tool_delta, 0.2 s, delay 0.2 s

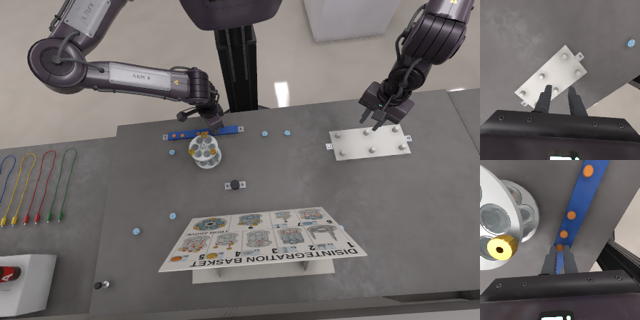R -160 768 457, 0 100 -1, -48 1 88, 12. L 328 634 377, 0 100 0, -74 0 67, 30. Base. Camera 790, -8 92 39, 100 9 0

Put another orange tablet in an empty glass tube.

R500500473500500500497 L500500500 B500500500
